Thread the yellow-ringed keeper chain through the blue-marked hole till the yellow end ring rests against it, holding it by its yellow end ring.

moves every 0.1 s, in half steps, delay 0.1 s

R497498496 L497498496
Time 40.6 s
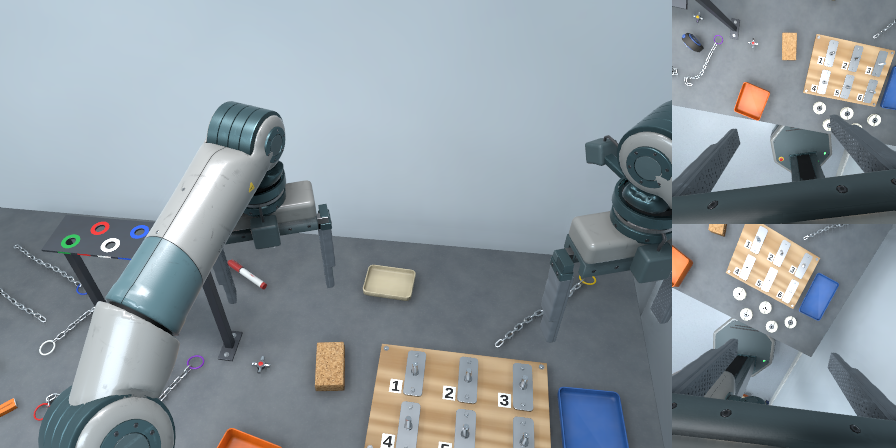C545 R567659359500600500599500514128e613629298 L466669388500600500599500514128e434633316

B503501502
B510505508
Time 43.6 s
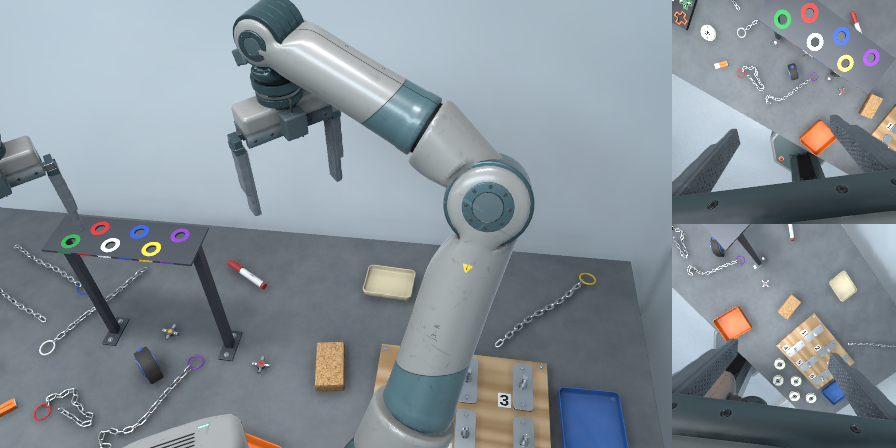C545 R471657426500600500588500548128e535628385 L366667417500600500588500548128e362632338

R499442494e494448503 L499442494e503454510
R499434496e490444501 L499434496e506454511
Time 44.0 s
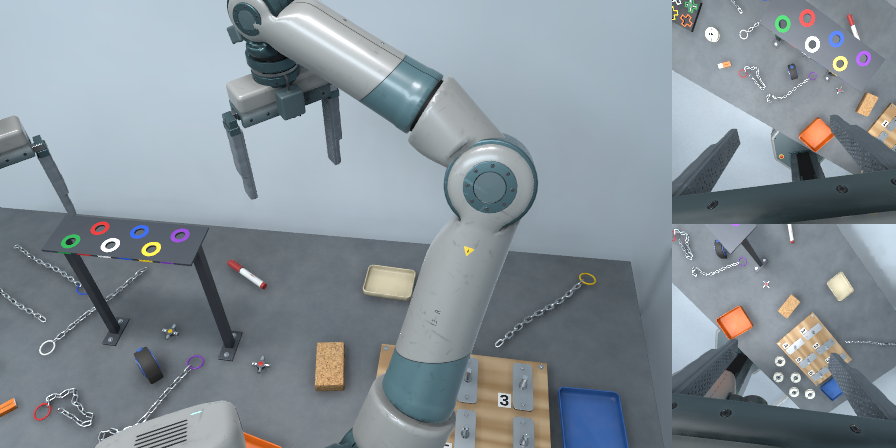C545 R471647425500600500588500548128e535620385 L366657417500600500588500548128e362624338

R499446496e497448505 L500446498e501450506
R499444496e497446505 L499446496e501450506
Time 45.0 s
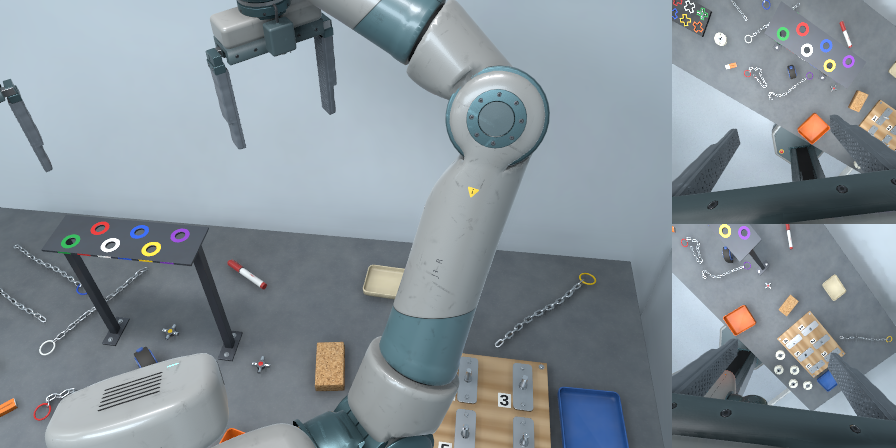C545 R471625426500600500588500548128e535597385 L366635417500600500588500548128e363602338

R499444496e497446505 L499446496e499450506
R499444496e497446505 L499444496e501450506
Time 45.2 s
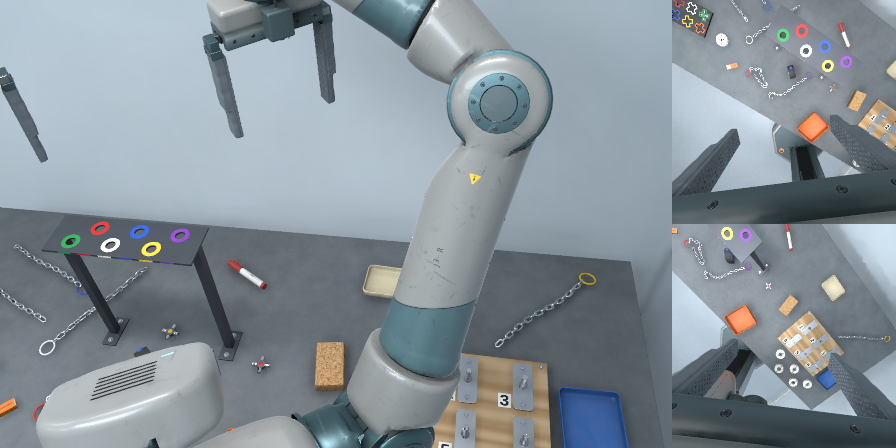C545 R471620426500600500588500548128e535593385 L366630417500600500588500548128e363597338

R499446496e497446505 L499446496e499450506
R499446496e497446505 L499446496e501450506
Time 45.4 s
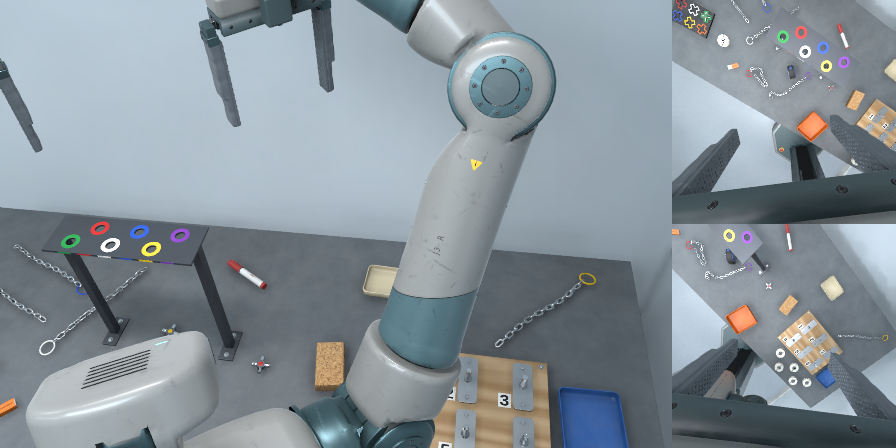C545 R471615426500600500588500548128e535588385 L366626417500600500588500548128e363593338

R499448496e499448504 L499450496e499450504
R497456494e503450506 L499458494e494448501
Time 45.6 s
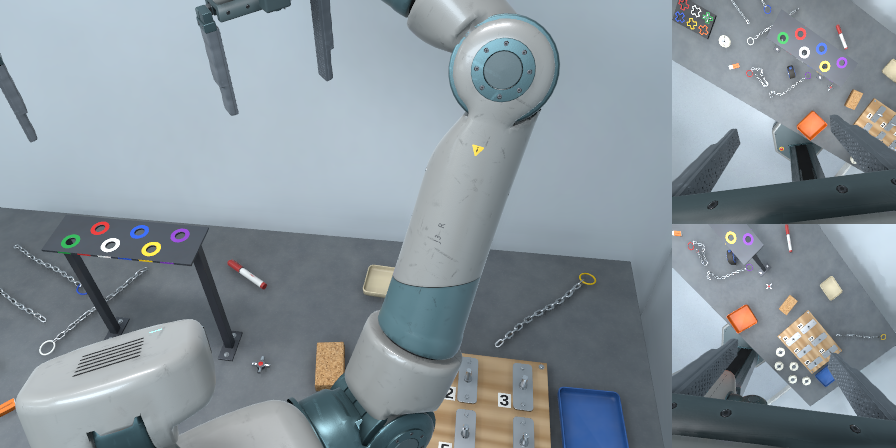C545 R471611426500600500588500548128e535584385 L366621417500600500588500548128e363588338

R497468494e501462506 L497470494e494462501
Re499478504 L497482494e496480503
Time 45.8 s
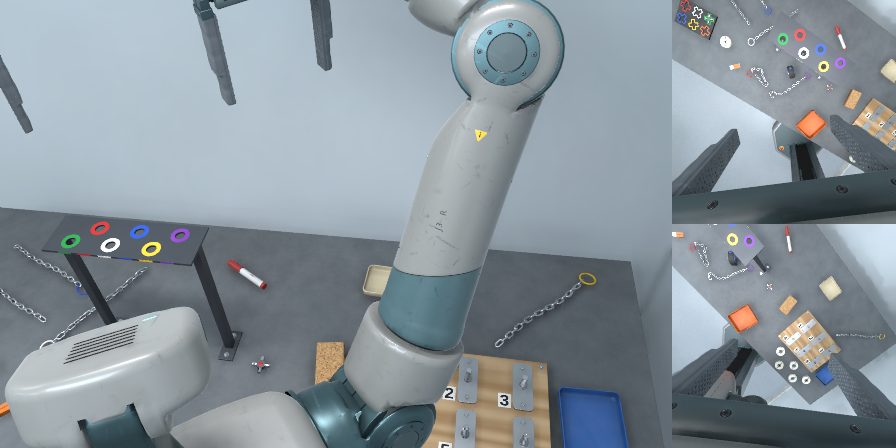C545 R471607426500600500588500548128e535579385 L366618417500600500588500548128e362584338

R499492496
hold
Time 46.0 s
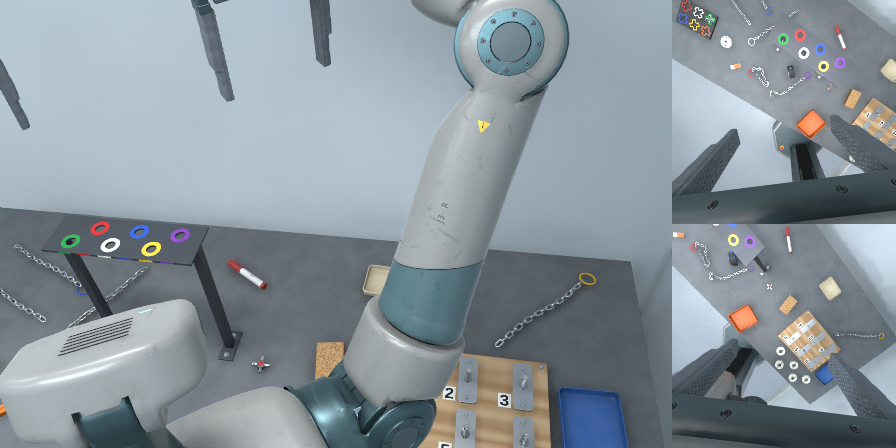C545 R471606425500600500588500548128e536577385 L366617417500600500588500548128e362581338

hold
hold
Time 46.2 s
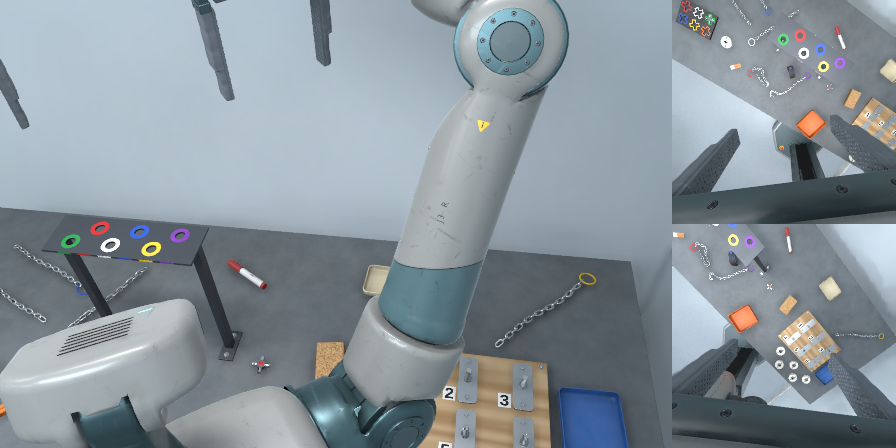C545 R471606426500600500588500548128e536577385 L366617417500600500588500548128e362581338

hold
R512512500502502500460
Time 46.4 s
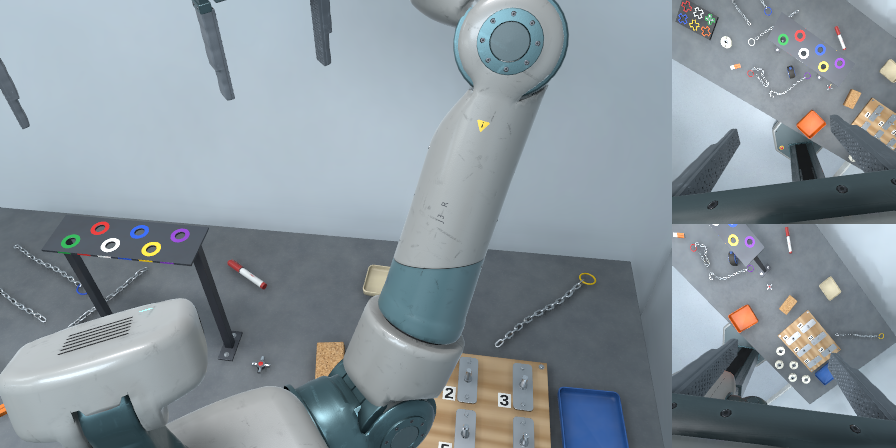C545 R471606426500600500588500548128e536577385 L366617417500600500588500548128e362581338

R529530506502506500460
R551554515504510499460
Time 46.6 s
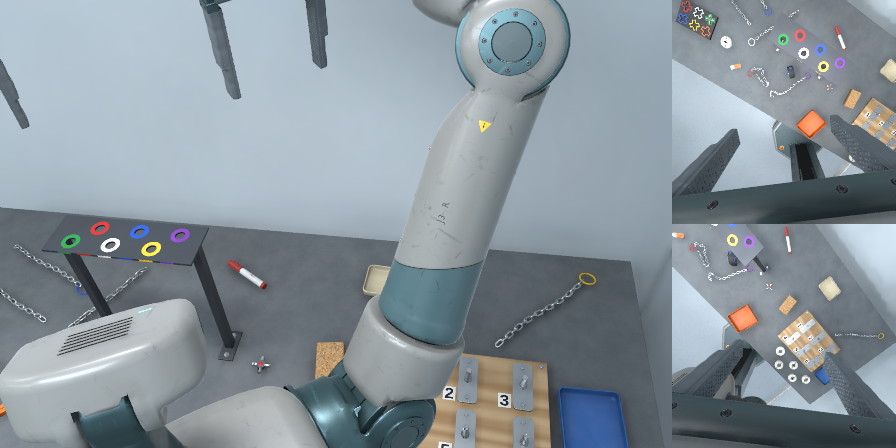C545 R472607426500600500588500548098e536577385 L366616417500600500588500548128e362580338

R568572523506514501470
R583586527508516501500
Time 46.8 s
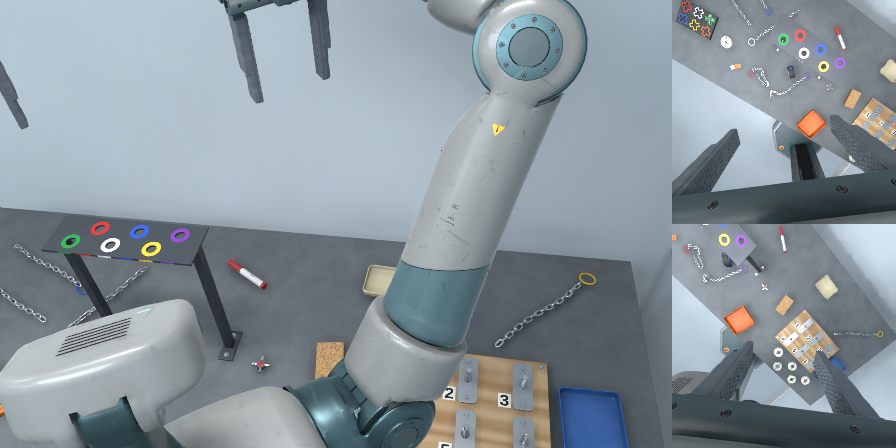C545 R476612428500600501589499545070e540579385 L366616417500600500588500548128e362580338

R589594530508518501500
R593598529508518501500
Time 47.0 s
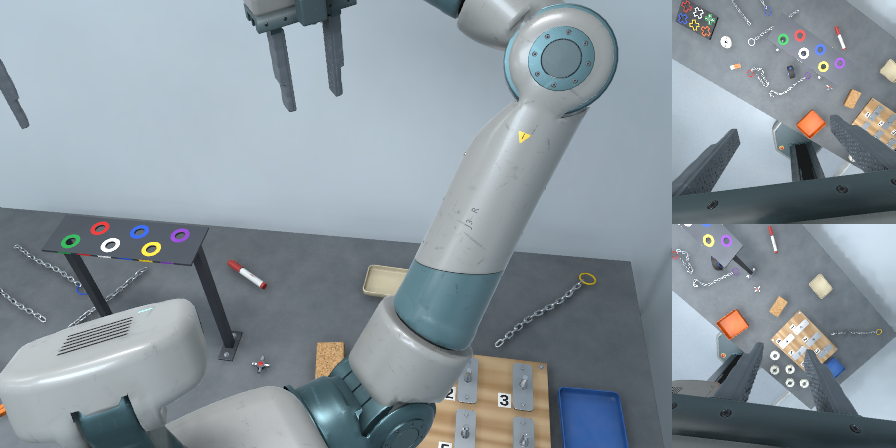C545 R484620430500600504591498540058e548583385 L366616417500600500588500548128e362581338

R593598531508518499500
R593598529508518499500e589586514
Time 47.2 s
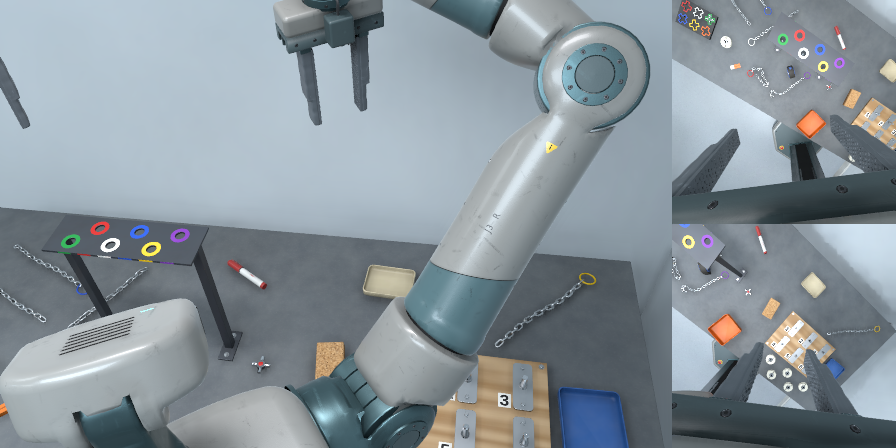C545 R492629433500600506594498535058e557589385 L366616417500600500588500548128e362581338

R591600532508518499500e584590510
R591600532508518499500e580582497
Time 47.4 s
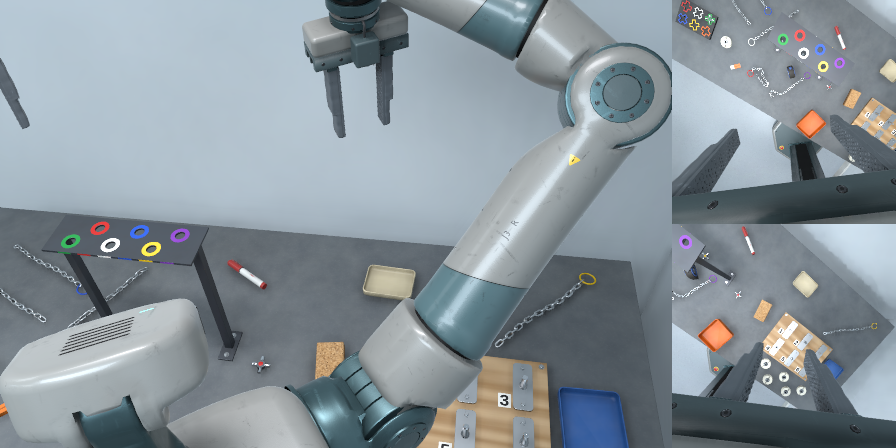C545 R500637436501600508595497530058e564596386 L366616417500600500588500548128e362581338

R593600531508518499500e575584489
R593598531510518499500e572590492
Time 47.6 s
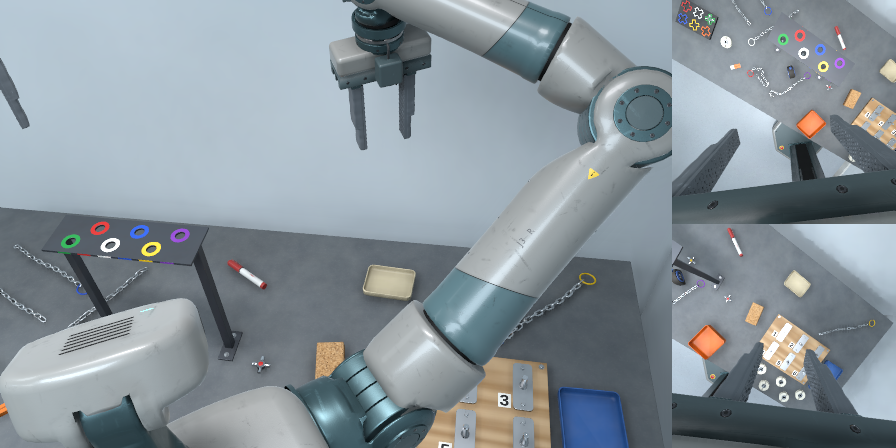C545 R508646439501599510597497525058e572604386 L366616417500600500588500548128e362581338

R593600529510518499500e569592486
R593598531510518499500e562582479 L499498496
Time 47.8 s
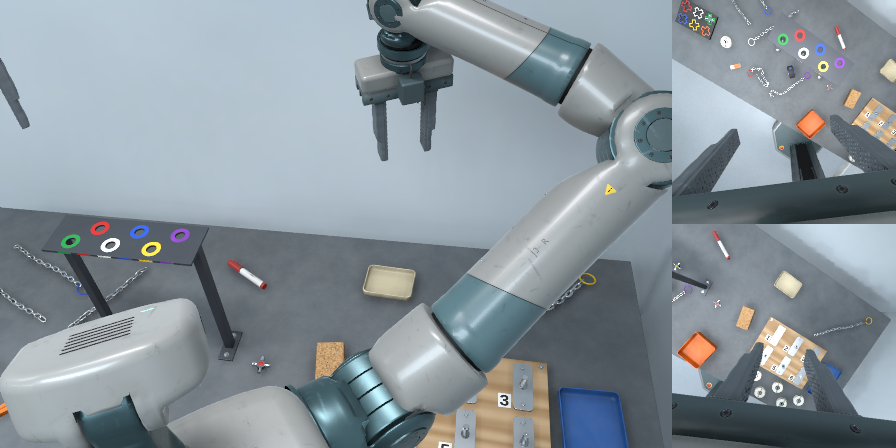C545 R516655442501599513598496520058e578611385 L366616417500600500588500548128e362581338

R595598531508518499500e557580474
R595598531508518499500e554594480
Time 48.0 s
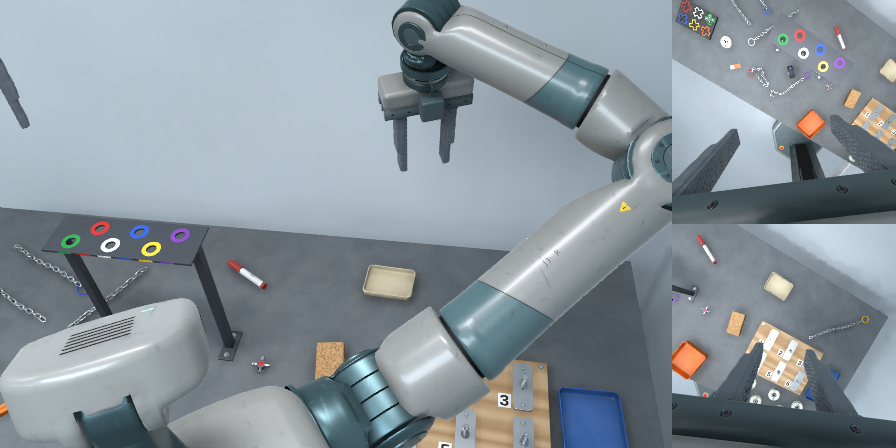C545 R524663445502599515599496514058e584619383 L366616417500600500588500548128e362581338

R591596530508518499500e548602485
R587594530508518499500e539572472
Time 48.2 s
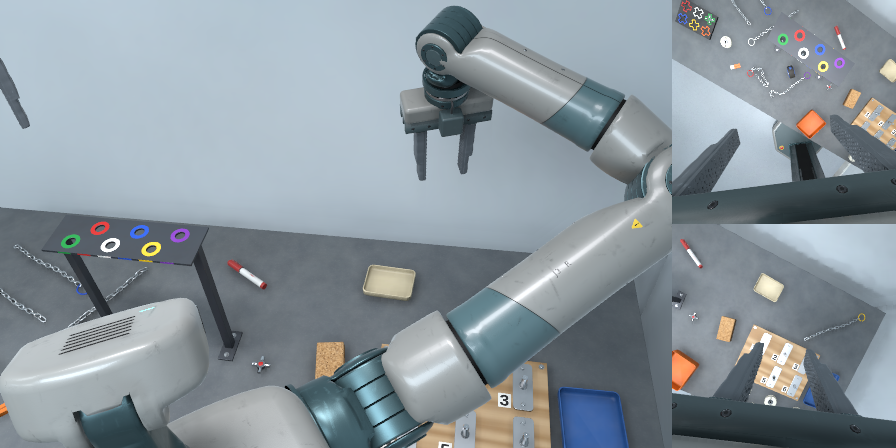C545 R532672448502598517600496509058e589627381 L366616417500600500588500548128e362580338

R587592528508518497500e528522452
R591592528508518497500e520496443
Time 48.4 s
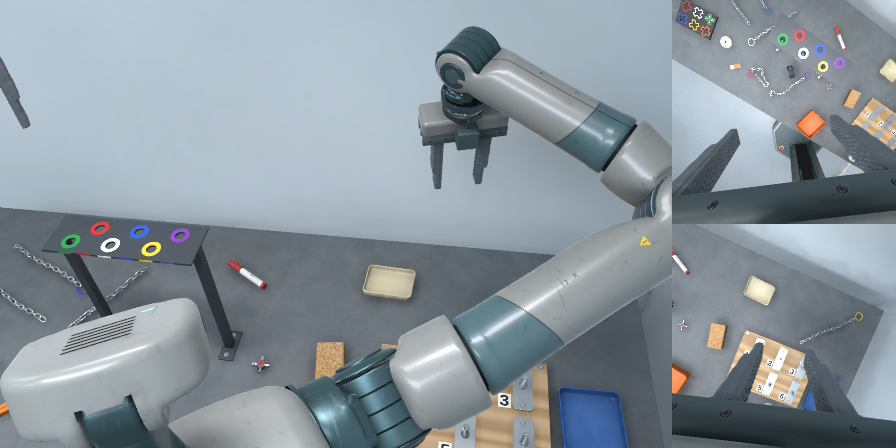C545 R539680451503598519600496504058e593635379 L366616417500600500588500548128e362581338

R595594527510518497500
R599596529510520499500
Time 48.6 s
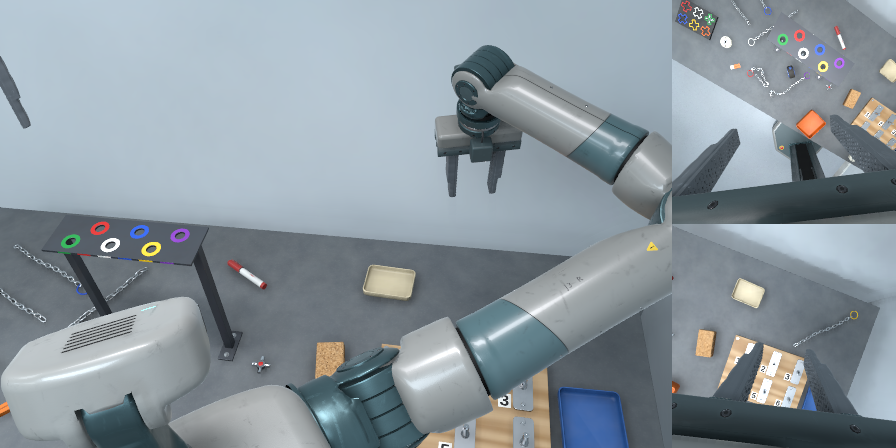C545 R546688454504598521600496499058e595635374 L366616417500600500588500548128e362580338

R601598530510520499500
R601598532510520499500
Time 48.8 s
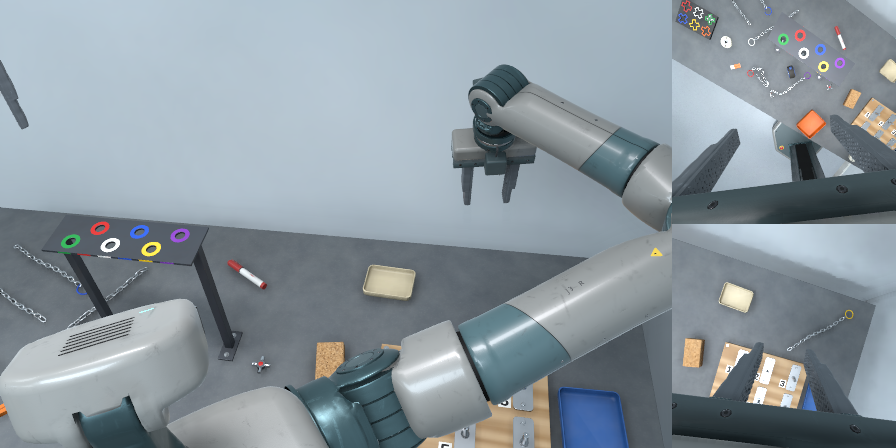C545 R554697456506597523600496493058e596635370 L366616417500600500588500548128e362580337

R599598533510520499500
R599598531510520499500
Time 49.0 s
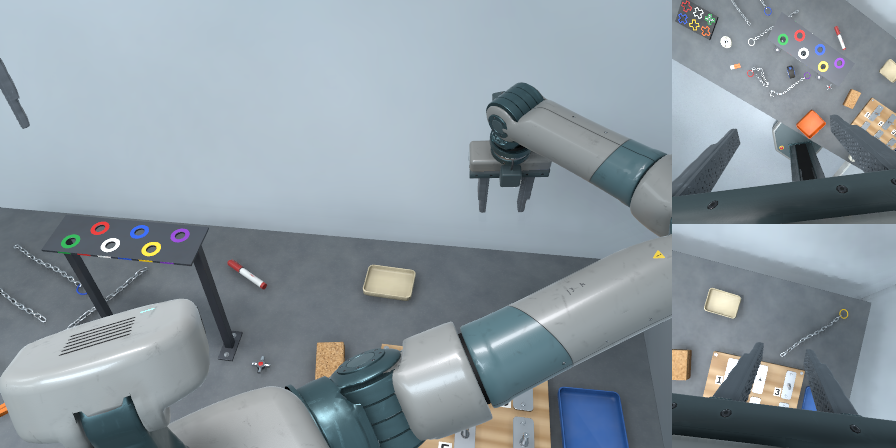C545 R563706460507597525599496488058e597636367 L366616417500600500588500548128e362581338

R601596530510520499500
R601596530510520499500
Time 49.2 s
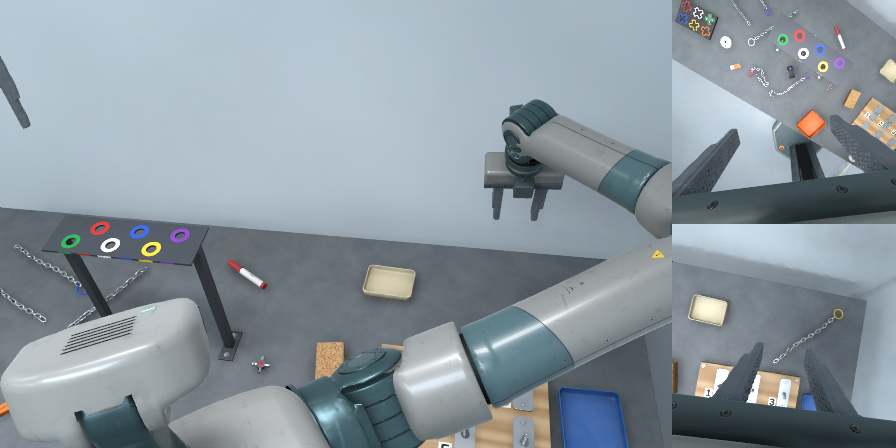C545 R571715462508596527598497482058e598636366 L366616417500600500588500548128e362581338

R601596530510520499500
R601598532510520499500
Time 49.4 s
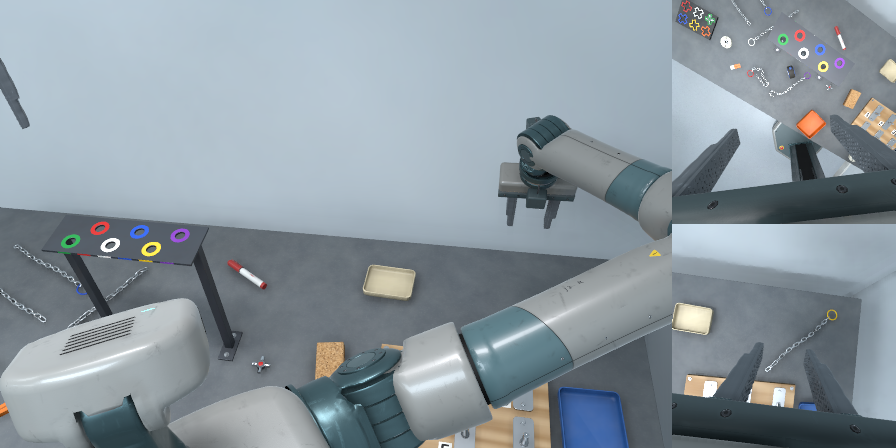C545 R579723465510595529597497477058e598638367 L366616417500600500588500548128e362581338

R601598532510518499500
R601598532510518499500
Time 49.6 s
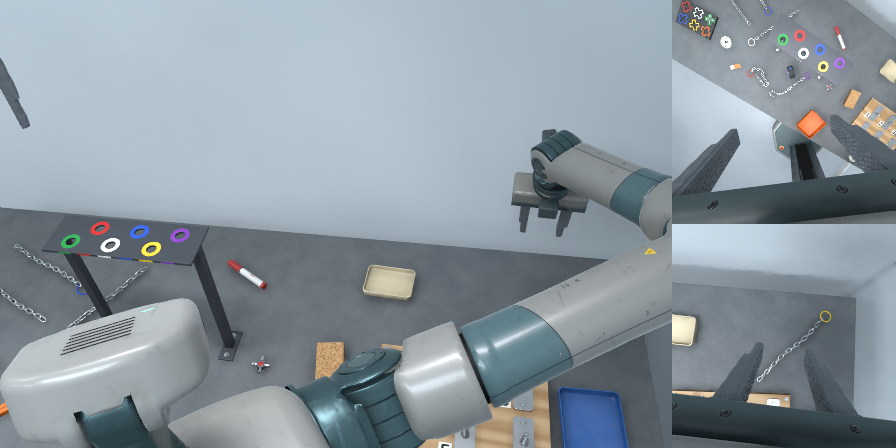C545 R587732468511595530596498471058e598640368 L366616417500600500588500548128e362581338

R601596530510520497500
R601596530510520497500
